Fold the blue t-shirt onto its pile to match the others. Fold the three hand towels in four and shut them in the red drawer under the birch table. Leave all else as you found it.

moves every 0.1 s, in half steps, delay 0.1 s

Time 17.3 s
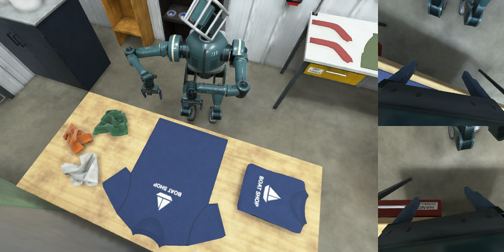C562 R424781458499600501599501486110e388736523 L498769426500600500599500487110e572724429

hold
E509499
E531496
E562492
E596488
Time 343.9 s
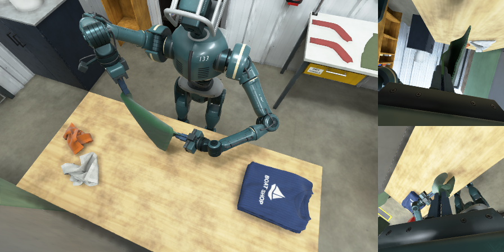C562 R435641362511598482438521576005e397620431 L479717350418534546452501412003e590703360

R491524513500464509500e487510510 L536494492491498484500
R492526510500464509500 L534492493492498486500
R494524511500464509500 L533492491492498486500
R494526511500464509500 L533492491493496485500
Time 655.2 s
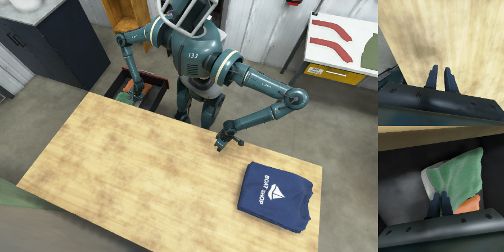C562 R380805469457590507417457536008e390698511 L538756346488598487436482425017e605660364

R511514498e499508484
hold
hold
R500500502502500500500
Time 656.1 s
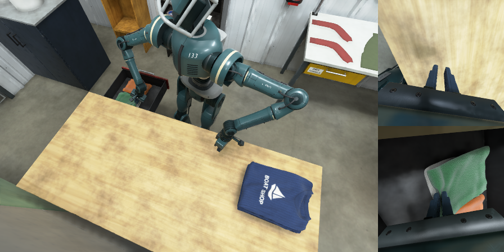C562 R382808469456590509417456536008e391700508 L538756346488598487436482425017e605660364

R509504497e496500487
R507504497e496500487
R511502496
R513500494
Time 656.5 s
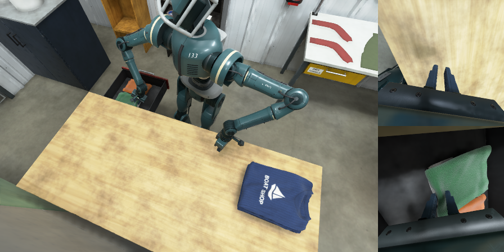C562 R383809468456590508417456536023e390701506 L538756346488598487436482425017e605660364

R515498494500500498500
R515498496
R515498494500500498500
R515496494501500496500
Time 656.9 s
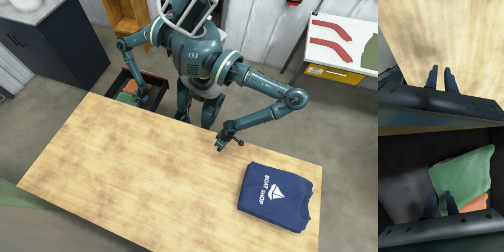C562 R386809467457590509417457536023e390701505 L538756346488598487436482425017e605660364

R515476496500498490500
R512456500498498486500
R505446505497500483500
R499446508495500483503
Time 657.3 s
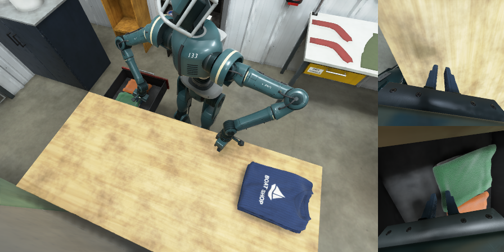C562 R389804466463593508414463535023e389697507 L537756346488598487436482425017e605660364

R494446511494500485500
R492446511494500485505
R492446513496500485500
R489448517496498485504
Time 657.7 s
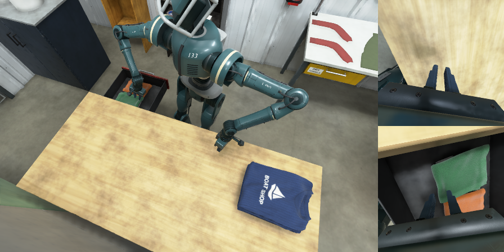C562 R388793468474596504410474536029e389686517 L538756346488598487436482425017e605660364

R487448520496498485500
R484450522496500485505
R486454524496500485500
R488458526496500485506
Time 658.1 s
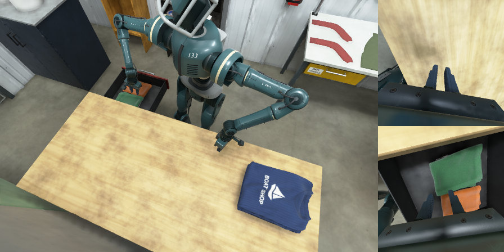C562 R386781473485599501408485536038e392676527 L538756346488598487436482425017e605660364

R491460533498500488500
R494464539500500490507
R495468546502500490500
R497470546502500490500
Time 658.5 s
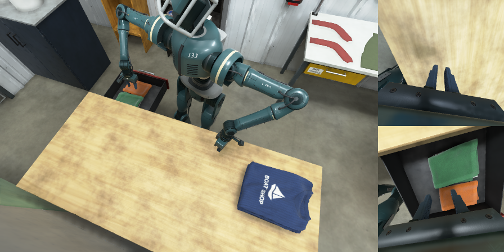C562 R384773479495600499407495536051e397668535 L538756346488598487436482425017e605660364

R499480530
R500494510
R500500500500500498500
hold
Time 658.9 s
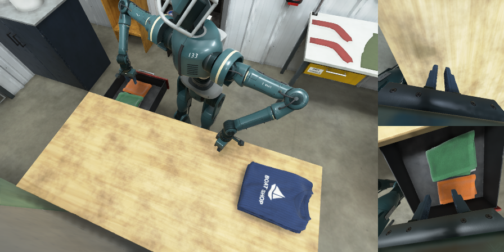C562 R384769486499600500407499536051e401664539 L538756346488598487436482425017e605660364

hold
R500500510
R505502521
R508502536502500498500e518492517
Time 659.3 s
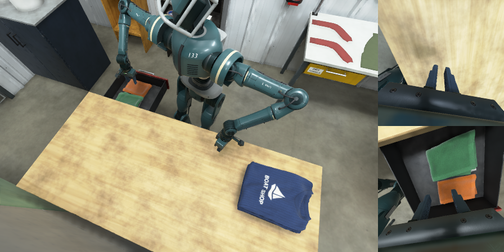C562 R384769486500600500407500536051e401663539 L538756346488598487436482425017e605660364

R511502546
R513502555503500496500
R516504563505500497500
R516506565505500497500
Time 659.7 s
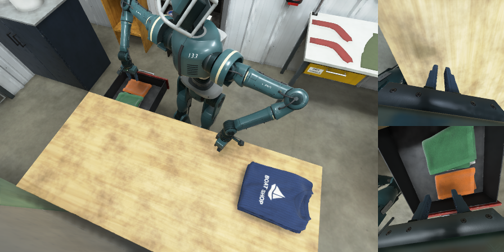C562 R386769496501600501407501536051e406660543 L538756346488598487436482425017e605660364

R516508565505500497500
R518508566503500496500
R518508566503500496500
R518510566505500497500e518488511
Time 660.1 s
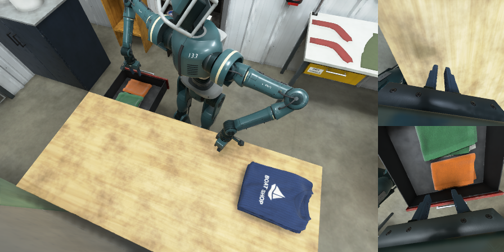C562 R390771509504600504407502536051e410656546 L538756346488598487436482425017e605660364

R518510566505500497500e518490511
R518512566503500496500
R519514570505500495500
R519518568
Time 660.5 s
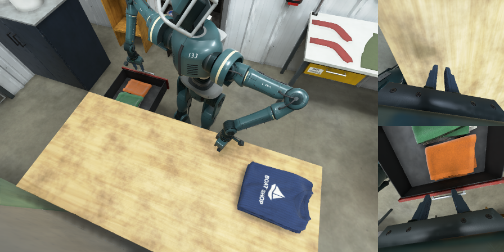C562 R394773523507600506407504536051e414653548 L538756346488598487436482425017e605660364

R518520566503500496500
R517522559505500497500
R517524555505500497500
R519530548
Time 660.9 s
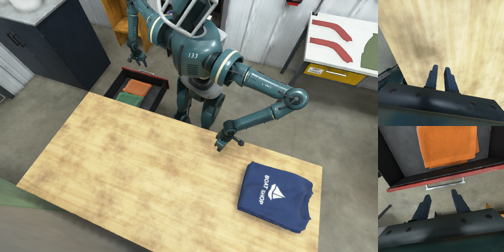C562 R397777537509599509407506536051e413652548 L538756346488598487436482425017e605660364

R517536543502500498500
R514548537e461534476
R511556532e451546466
R507564521e448556459
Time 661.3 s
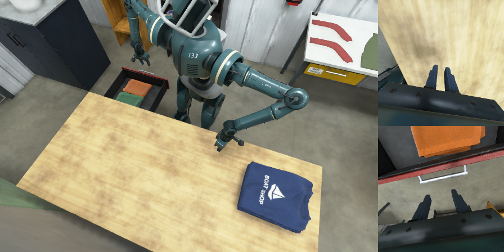C562 R401785546511599511407506536051e408657545 L538756346488598487436482425017e605660364

R502562511e457560463
R501558504
R500550502
R498538500
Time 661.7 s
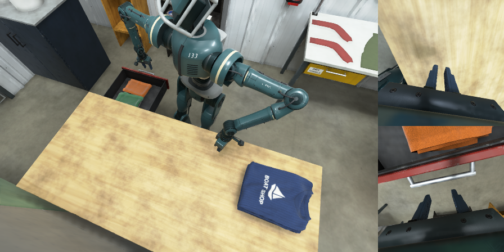C562 R402798549511599510407506536051e399669537 L538756346488598487436482425017e605660364

R498528500
R500516500500500500500
hold
hold
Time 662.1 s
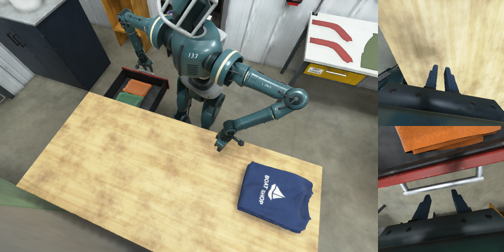C562 R402805549511599511407506536051e397676533 L537756346488598487436482425017e605660364

hold
R499500496
R495500491
R493500483498502498500
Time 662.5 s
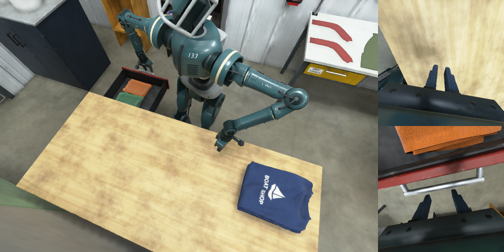C562 R402805548511599511407506536051e397676533 L538756346488598487436482425017e605660364

R492500474
R491500470496500499500
R487500466496500501500
R485502457493500503500
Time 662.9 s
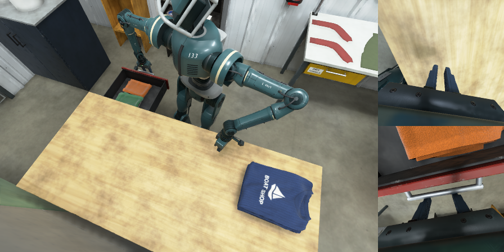C562 R400805544512599509407508537051e396676533 L537756346488598487436482425017e605660364

R483502455493500505500
R485502457493500503500
R485502455491500503500
R485502455491500503500
